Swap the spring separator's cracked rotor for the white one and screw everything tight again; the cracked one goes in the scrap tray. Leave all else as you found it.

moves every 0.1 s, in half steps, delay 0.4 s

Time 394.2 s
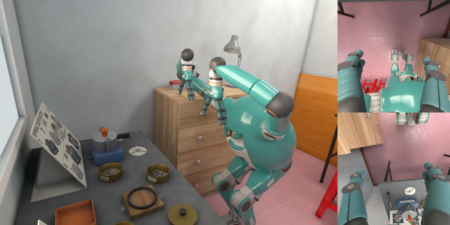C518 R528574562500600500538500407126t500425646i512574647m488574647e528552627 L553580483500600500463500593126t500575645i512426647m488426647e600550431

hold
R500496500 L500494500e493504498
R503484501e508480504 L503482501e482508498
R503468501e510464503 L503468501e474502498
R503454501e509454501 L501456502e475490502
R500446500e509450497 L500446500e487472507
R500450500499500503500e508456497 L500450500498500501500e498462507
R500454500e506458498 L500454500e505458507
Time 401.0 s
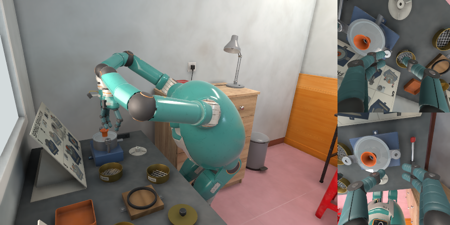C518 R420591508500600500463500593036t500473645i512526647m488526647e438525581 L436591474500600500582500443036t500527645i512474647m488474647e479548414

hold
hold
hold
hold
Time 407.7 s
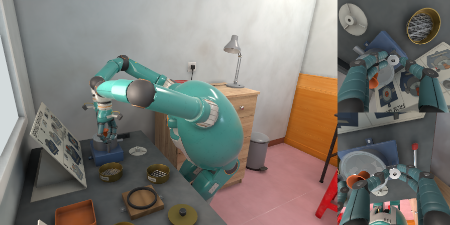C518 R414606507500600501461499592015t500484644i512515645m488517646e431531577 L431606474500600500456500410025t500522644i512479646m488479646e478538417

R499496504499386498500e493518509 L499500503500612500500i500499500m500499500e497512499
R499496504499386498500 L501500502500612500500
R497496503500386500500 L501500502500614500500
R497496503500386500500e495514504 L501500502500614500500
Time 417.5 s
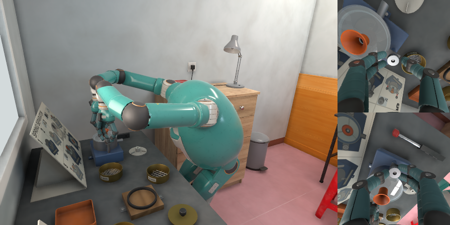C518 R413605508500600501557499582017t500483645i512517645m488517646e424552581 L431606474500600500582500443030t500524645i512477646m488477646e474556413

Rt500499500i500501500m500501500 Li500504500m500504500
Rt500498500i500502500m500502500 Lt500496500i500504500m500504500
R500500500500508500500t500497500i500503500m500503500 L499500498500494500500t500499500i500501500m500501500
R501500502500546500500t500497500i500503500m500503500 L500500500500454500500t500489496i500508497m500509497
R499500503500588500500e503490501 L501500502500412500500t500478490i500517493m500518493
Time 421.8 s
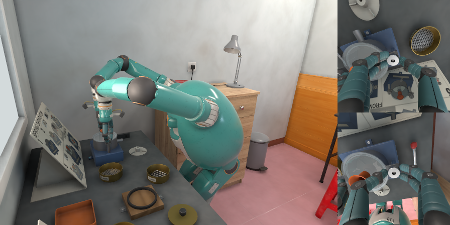C518 R414605508500600500472500596024t500479645i512521646m488519646e431531578 L431606474500600500506500400021t500520645i512482646m488481646e478536417

R501500502500388500500t500534480i500474487m500473487 L498500501500614500500t500502500i500498500
R499500503500386500500t500529484i500479491m500477490 L501500502500614500500i500498500m500498500e497512497
R499498503500386500500t500526487i500481492m500479491 L499500503500612500500t500502501i500498500
R498498501500388500500t500525488i500482493 L499500503500612500500
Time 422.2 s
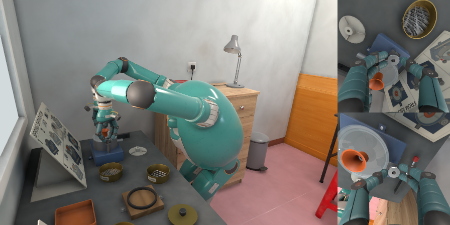C518 R414605508500600500415500553020t500481645i512518646m488517646e430535580 L431606474500600500439500421026t500522645i512479646m488479646e478540416

R498498501499388498500t500524489m500480492e495514504 L501502502500614500500
R498498501499386498500t500523489i500483493m500481492 L501500502500614500500
R498498501500386500500i500484494m500482493 L501500502500612500500
R498498501500388500500t500522490e497512503 L501500502500612500500e496512499
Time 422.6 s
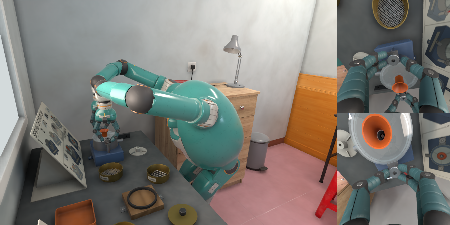C518 R414605508499600500404499473016t500483644i512517645m488516646e428539581 L430606474500600500400500492030t500524645i512477646m488477647e477543415

R498498501500388500500t500521490i500485494m500483493 L503500501500612500500
R498498501500388500500t500521491i500485495 L503500501500612500500
R497498499500386500500t500520491e496512501 L502500499500614500500
R497498499500386500500i500486495 L502500499500614500500
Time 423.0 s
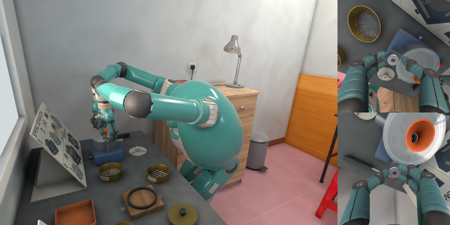C518 R414605508500600500455500411017t500483644i512517645m488516646e427543582 L431606475500600500427500569031t500525646i512476646m488476647e475547415

R499500498500386500500t500519492m500484494 L502500499500612500500e499508498
R499500498500388500500e497510497 L502502499500612500500
R499498498500388500500t500518492i500487495m500485494 L500500500500614500500
R499500498500386500500 L500498500500614500500
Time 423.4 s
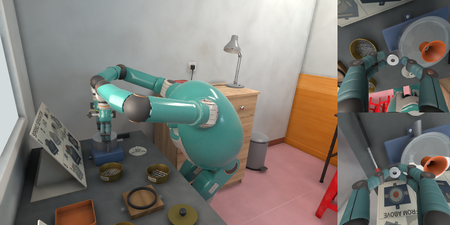C518 R413605508500600500535500407017t500483644i512517646m488516646e426546582 L431606475500600500502500600031t500525646i512476646m488476647e475550414

R499500498500386500500t500517493i500488496e496512495 L502502499499612498500
R499498498500386500500m500486495 L501500497500612500500
R499498498500388500500t500516494 L499500498500612500500
R500500500500388500500e497510499 L499500498500612500500
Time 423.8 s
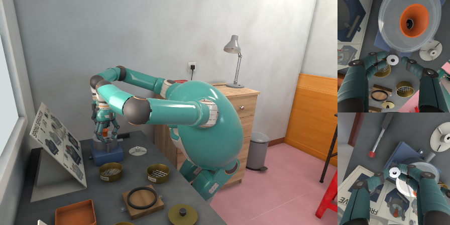C518 R413605508500600500593500463017t500483645i512517646m488516646e425548582 L431606475499600500575501566031t500525646i512476646m488476647e475552414

R500500500500394500500t500515494i500489496 L500500500499606498500
R500498500501432502500m500487495 L499500498500568500500
Rt500514494i500490496m500488495
R500500500500496500500t500513495i500491497 L500500500500504500500
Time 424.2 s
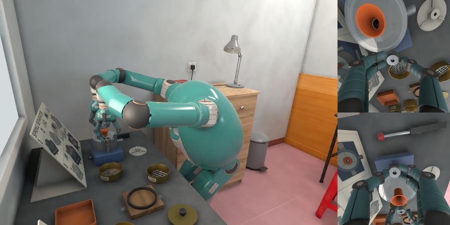C518 R413605508501600500590499544017t500483645i512517646m488517646e424551581 L431606474500600500599500489031t500525646i512476646m488476647e474555413

Rm500488496
hold
Rt500510496i500493498m500491497 Lt500495500i500504500m500504500
Rt500503499i500498499m500497499 Lt500494500m500505500
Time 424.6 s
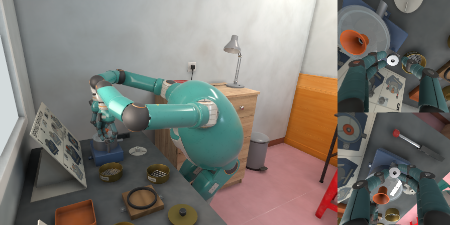C518 R413605507500600501557499582017t500483645i512517646m488517646e424553581 L431606474500600500582500442031t500525646i512476646m488476647e474557413

Rt500499500i500501500m500501500 Li500504500
Rt500498500i500502500m500502500 Lt500496500i500504500m500505500
R498500501500508500500t500497500i500503500m500503500 L498500501500492500500t500496498i500502499m500503499
R498500501500546500500t500496500i500504500m500504500 L500500500500454500500t500488495i500508497m500509497e501488502
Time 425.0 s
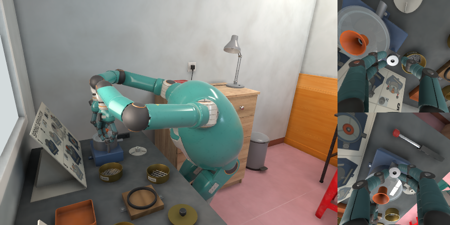C518 R413605507500600501557499582018t500482645i512518646m488517646e424553581 L431606474500600500581500442028t500523646i512478646m488478647e474557413

R499500503500588500500e504486505 L501500502500412500500t500486494i500509497m500510496
R501500502500608500500i500502500 L501498502500392500500t500486494
R501500502500612500500t500498500m500502500 L499498503500388500500t500484493i500511496m500512495
R501500502500614500500i500501500e504488505 L499498503500386500500t500484493
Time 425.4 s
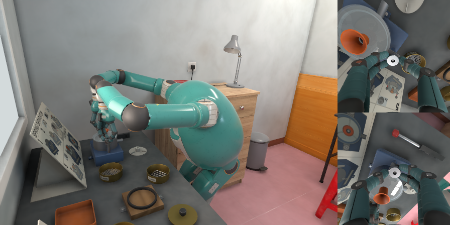C518 R413605508500600501562499579024t500479645i512520646m488520647e424553581 L431606474500600500585500447020t500519645i512481646m488481647e474557413

R501500502500614500500 L499498503500386500500t500483493i500512496m500513495e504482501
R500500500500612500500 L500498500500388500500t500482492i500512496m500514495
R500498500500612500500 L498498501500388500500t500481492i500513496
R501502502500612500500e504486499 L498498501500386500500
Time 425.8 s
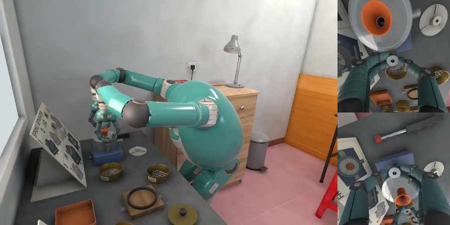C518 R413605508501600500599499512029t500476645i512523646m488523647e425551582 L431606475500600500597500522017t500517645i512483645m488482646e474555413

R501500502500612500500 L500498500500386500500
R503500501500614500500 L500498500498386501500
R503500501500614500500e504484501 L499498498498386501500e504480505
R503500501500612500500 L499498498500388500500t500480490i500515494m500516494
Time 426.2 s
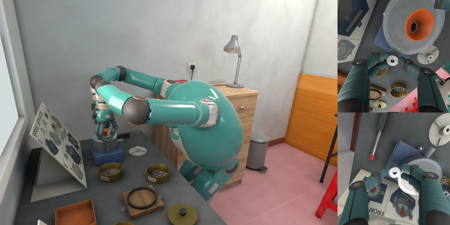C518 R413605508500600500576500434031t500476645i512523646m488523647e425548582 L431606475500600500549500587017t500517645i512483646m488482646e474552414

R502498499500612500500e506482498 L501498497500388500500t500480491
R502500499500612500500 L501498497500386500500m500515494
R502500499500614500500e506484498 L502498499500386500500t500481491i500514495m500514495
R502500499500614500500 L502498499500388500500
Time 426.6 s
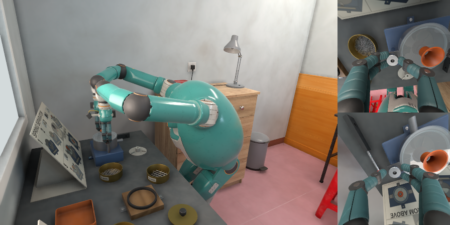C518 R413605508500600500502500400031t500476645i512523646m488523647e426545582 L430606475500600500468500595017t500517645i512483646m488483646e475549414

R501498497500612500500e507482495 L502498499500388500500e505480502
R502500499500612500500 L502498499500386500500
R502500499500612500500e507482495 L502498499500388500500
R502500499500614500500 L502498499500388500500t500482492i500513495
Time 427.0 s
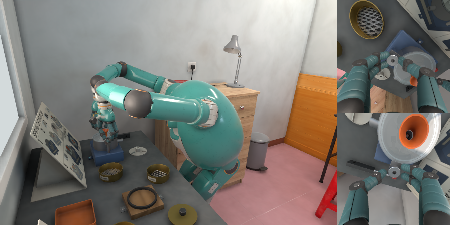C518 R414605508500600500428500431031t500476645i512523646m488523647e428541582 L430606475500600500408500540017t500517645i512483646m488483646e476546415

R499498498500614500500e508480493 L502498499500386500500e506478504
R499500498500612500500 L503498501500386500500
R500500500500612500500e509478490 L503498501500386500500
R500502500500612500500 L503498501500388500500m500513495
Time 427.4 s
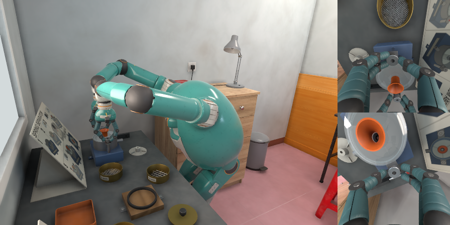C518 R414605508500600500400500507031t500476645i512523646m488523647e429538581 L430606474500600500408500460017t500517645i512483646m488483646e477542415

R500498500500604500500 L503498501500396500500
R498498501500568500500 L503498501500434500500
R498500501 L501498502501474502500
hold
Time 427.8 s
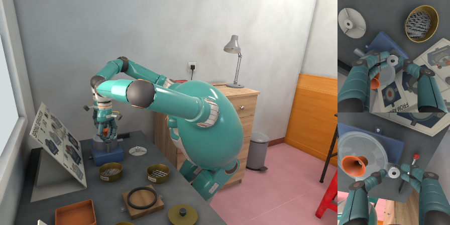C518 R414605508500600500438500578031t500476645i512523646m488523647e431534579 L431606474500600500469500405017t500517645i512483646m488483646e478538417

hold
Rt500504500i500496500m500496500 Lt500487495i500509497m500510497
Rt500505500i500495500m500495500 Lt500495498i500503499m500504499
Rm500495500 Lt500501500i500499500m500499500
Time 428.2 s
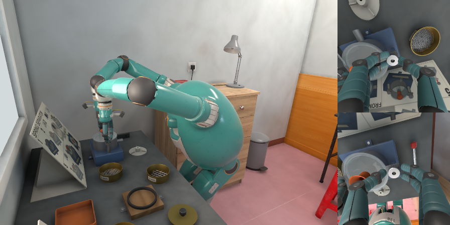C518 R414605507500600500474500596031t500476645i512523646m488523647e431532579 L431606474500600500509500400017t500517645i512483646m488483646e478536417

R500500500500494500500t500504500i500496500m500495500 L500498500500510500500t500502500i500498500m500498500
R500500500500454500500t500509497i500494498m500494498e498504501 L500500500500548500500t500503500i500497500m500497500e498502501
R501500502500412500500t500519492i500487495m500487495 L498500501499588498500t500503500i500496500m500496500
R501500502500392500500t500517492 L498502501499608498500
R501498502500388500500t500517493i500488496m500487495e493516505 L498502501500612500500i500498500m500498500
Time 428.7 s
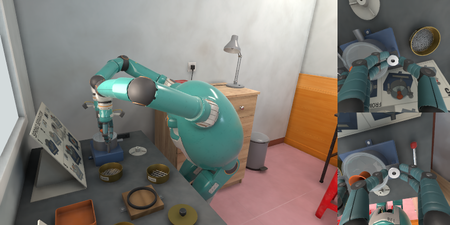C518 R414605507500600500473500596023t500479645i512520646m488520647e431532578 L431606474500600500509500400019t500519645i512482646m488482646e479536417

R501498502500388500500t500518492i500487495m500486495 L500500500500612500500t500502500i500499500m500499500
R501498502500386500500t500521491i500485495m500484494 L501498502500612500500i500499500m500499500
R499498503500386500500t500520491i500486495m500485494e494516508 L499500503500614500500t500502500e495514498
R499498503500388500500t500517493i500488496m500487495 L499500503500614500500m500499500
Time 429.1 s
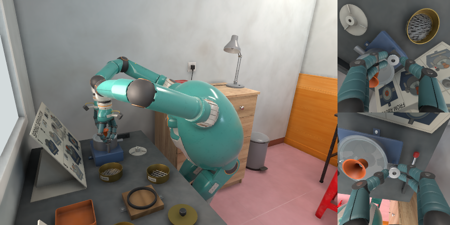C518 R414605507500600500428500570017t500482645i512516645m488517646e430534579 L431606474500600500456500410026t500522645i512479646m488478646e478539416

R499498503500388500500t500516493i500489496m500488496 L501500502500612500500i500499500
R499498503499386498500t500518492i500487495m500487495e495514504 L501502502500612500500
R499498503500386500500t500516494i500488496m500488496 L501500502500612500500
R497498503500388500500t500517493m500487495 L501500502500614500500e497510499
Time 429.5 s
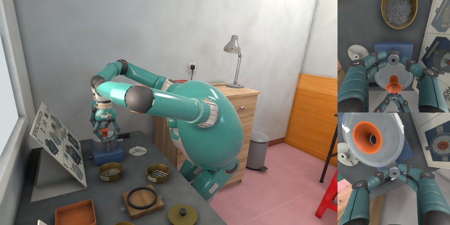C518 R414605508500600500400500494017t500482645i512516646m488516646e429538581 L430605474500600500404500472029t500524645i512477646m488477646e477542415

R496498501500388500500t500519492i500486495m500486495 L501500502500614500500
R496498501500388500500t500517493i500487495m500487495e496512501 L501500502500612500500
R498498501500386500500m500486495 L500500500500612500500
R497498499500386500500t500517493 L500500500500614500500
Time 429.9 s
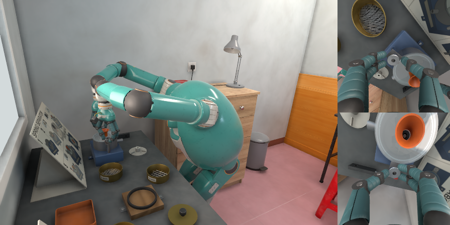C518 R414605508500600500438500422017t500482645i512516646m488517646e428541582 L431605475500600500414500552031t500525645i512477646m488477646e476546415

R497498499500386500500e496514499 L502502499500614500500
R497498499500388500500t500512496i500491497m500491497 L503500501500612500500
R497498499500388500500t500512495m500490496e497508499 L502500499500612500500e499508498
R497498499500386500500t500514494i500489496m500489496 L502500499500614500500
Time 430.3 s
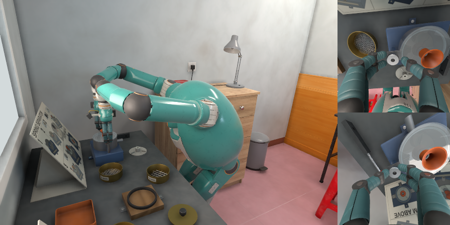C518 R414605508500600500515500401017t500482645i512517646m488517646e426545582 L431605475500600500481500598031t500525645i512477646m488477646e475549414

R499498498500386500500t500512496i500491497m500490497 L502500499500612500500
R499500498500386500500t500513495i500490496m500489496e497510497 L500500500499612498500
R499500498500388500500t500509496i500492497m500491497 L499500498499612498500
R499498498500388500500m500492497 L499500498500614500500
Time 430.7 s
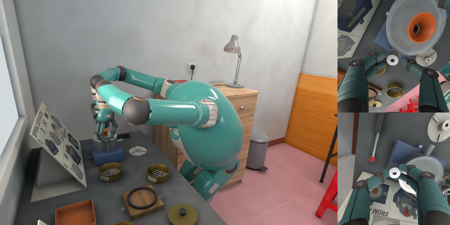C518 R413605508500600500583500445018t500482645i512517646m488517646e425548582 L431605475500600500560500580031t500525645i512477646m488477646e475552414

R501498497500388500500t500509497i500493498e497510499 L499502498500612500500e499508496
R501500497498394501500 L499500498500604500500
R500498500498432501500t500511496i500491497m500491497 L499500498500568500500
R500498500500474500500 L500500500
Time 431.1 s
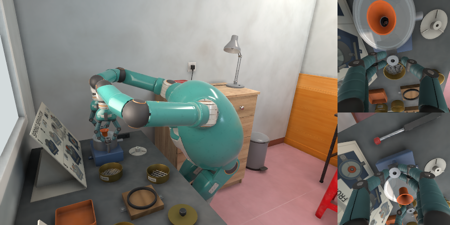C518 R413605508500600500597500525018t500482645i512517646m488517646e425550582 L431605475500600500600500510031t500525645i512477646m488477646e474555414

hold
Rt500510496i500492497
hold
Rm500492497
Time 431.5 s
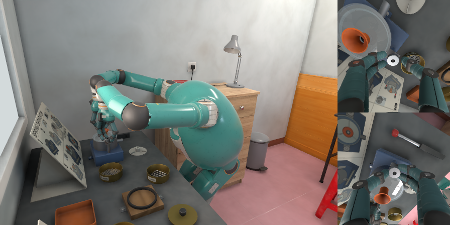C518 R413605508500600500558500581018t500482645i512517646m488517646e424553581 L431605474500600500583500444031t500525645i512477646m488477646e474557413

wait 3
Rt500505499i500496499m500496499 Lt500495500i500504500m500504500
Rt500501500i500499500m500499500
Rt500498500i500502500m500502500 Lt500495500m500504500
R500498500500508500500t500497500i500503500m500503500 L500500500500494500500t500495500i500504500m500504500
R500498500500546500500t500496500i500504500m500504500e503488503 L500500500500454500500t500498500m500504500
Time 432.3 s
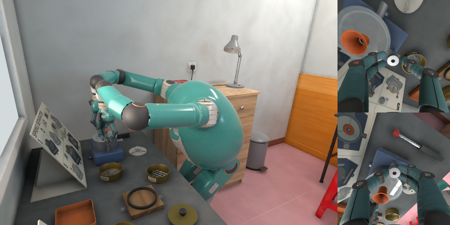C518 R413605508500600500557500582018t500482645i512517646m488517646e424553581 L431606474500600500582500443031t500525645i512477646m488477646e474557413

R498500501500588500500i500504500m500504500 L500500500500412500500t500501500i500504501m500505500
R499502503500608500500t500497500 L501500502500392500500t500498499i500499500m500501500
R499502503500612500500e503490501 L501500502500388500500t500482492i500510496m500512495e502486499
R501500502500614500500i500501500 L501498502500386500500t500468483i500521490m500523489
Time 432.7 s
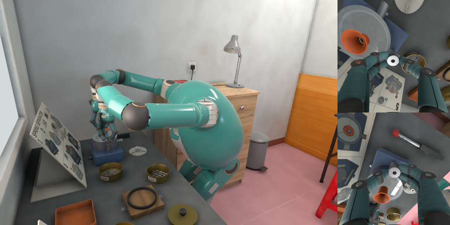C518 R413604508500600500562500579023t500479646i512519646m488520647e424553581 L431606474500600500585500447021t500519646i512481646m488481647e474557413

R503498501500614500500t500499500i500501500e504484499 L500498500500386500500t500464478i500528486m500529485
R501502502500612500500 L498498501500388500500t500466479i500527487m500528486
R501500502500612500500e504486501 L498496501500388500500t500467480e503482501
R501500502500612500500 L499496498500386500500i500526488
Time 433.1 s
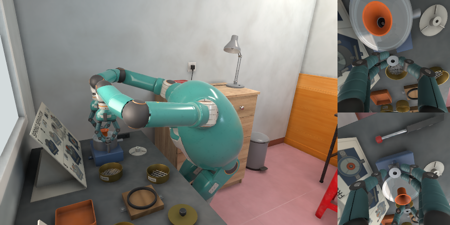C518 R413604508500600500599500512030t500476646i512523646m488523647e425550582 L431606475500600500597500523018t500517645i512483646m488482646e474555413

R502498499500612500500e505484502 L499498498500386500500t500468481
R502500499499612498500 L499496498498388501500
R502500499500614500500e504486501 L499496498500388500500
R503500501500614500500 L501498497500386500500
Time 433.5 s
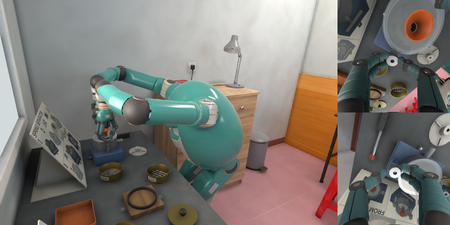C518 R413604508500600500576500435031t500475646i512523647m488523647e426548582 L431606475500600500549500587016t500516644i512483646m488483646e474552414

R504498499500612500500e506482500 L501496497500386500500e505480502
R503500501500612500500 L502496499500386500500
R502500499500612500500e506484498 L502498499500388500500
R502500499500614500500 L502498499500388500500
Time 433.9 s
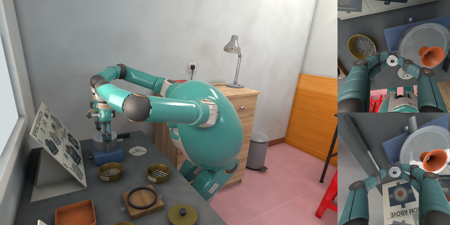C518 R413605508500600500502500400031t500475646i512524647m488523647e426545582 L430606475500600500469500595016t500516644i512484645m488483646e475549414

R502500499500614500500e507480495 L504496499500386500500
R502500499500612500500 L504496499500386500500
R501498497500612500500 L503498501500388500500e506478504
R501500497500612500500 L503496501500388500500
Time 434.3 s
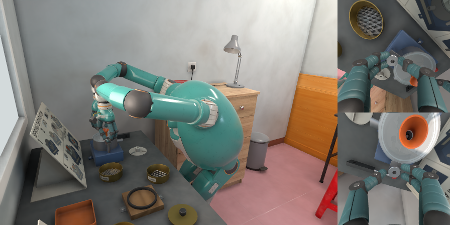C518 R414605508500600500428500431031t500475646i512524647m488523647e428541582 L430606474500600500409500540016t500516644i512484645m488483646e476546415

R500500500500614500500e508480493 L503496501500388500500
R500500500500614500500 L503496501500386500500
R500498500500612500500 L503496501500386500500e506478506
R499500498500612500500 L503500501500388500500
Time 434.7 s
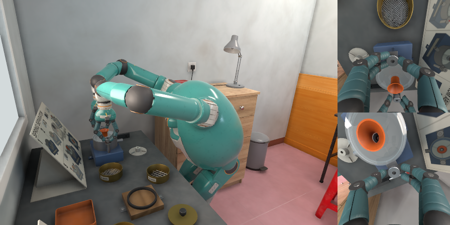C518 R414605508500600500400500507031t500475646i512524647m488523647e429538581 L430606474500600500409500460016t500516644i512484645m488483646e477542415

R499500498500606500500e509478490 L503500501500396500500
R498500501500566500500 L501496502500434500500
R498498501500524500500 L500494500500474500500
L500496500
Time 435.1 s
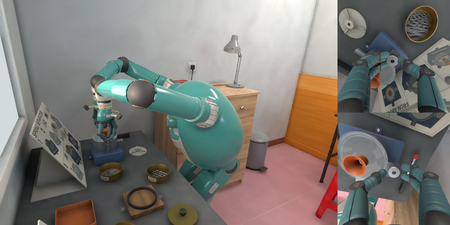C518 R414604508500600500438500578031t500475646i512524647m488523647e430534580 L431605474500600500469500405016t500516644i512484645m488483646e478538416

Lt500469482m500527487
hold
hold
Rt500505500i500495500m500495500 L500496500
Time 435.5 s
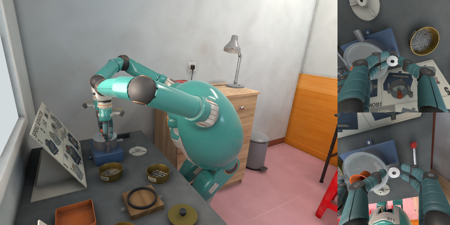C518 R414604508500600500473500596031t500475646i512524647m488523647e432531578 L431605474500600500509500400016t500516644i512484645m488483646e479536417

L500492500
Rt500505500i500495500m500495500 L500488500
R500500500500494500500t500505500i500495500m500495500 L501488497
R503500501500456500500t500505498i500497499m500497499 L508484487500502500500
R503500501500412500500t500517493i500489496m500488495 L520482472
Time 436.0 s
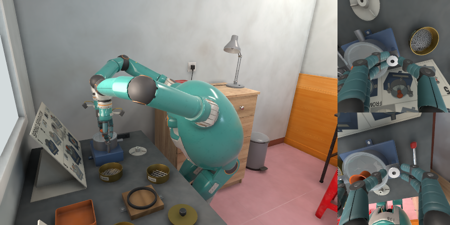C518 R414604508500600500473500596027t500477646i512522647m488522647e432531578 L431604474500600500508500400016t500516644i512484645m488483646e479535417

R501500502500392500500t500526487i500482492m500481492e492518507 L535494450500504500500
R501500502500388500500i500482492 L549512428500508500500
R501498502500388500500t500526487i500481492 L558528416500510500500t500469483i500523489
R501498502498386501500t500524488i500482493m500483493e496512506 L558536416500508500500
